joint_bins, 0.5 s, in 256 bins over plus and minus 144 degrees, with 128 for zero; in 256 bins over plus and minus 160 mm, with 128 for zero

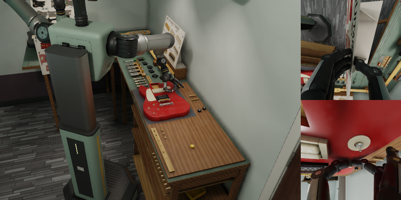R joints 80 25 -124 63 -83 -2 163, 499 -395 58, -28 -48 -83, 86 -51 1, 3, tips 0 -12 129, 23 90 139, 0 8 130, -23 89 139. L joints 158 63 -147 118 -84 22 -3, 433 415 401, 6 5 -100, 72 69 7, 0, tips 0 9 144, 23 -6 145, 0 -6 146, -23 -6 146. Torso joints 868. Base. Camera -1059 -747 1122, 77 26 -59, 33 -94 2

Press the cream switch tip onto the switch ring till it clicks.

128 128 128 128 128 128 128 0 128 128 128 128 127 128 128 128 128 128 127 129 128 128 128 128 128 128 128 0 128 128 128 128 128 128 128 128 128 128 128 128 128 128 128 128
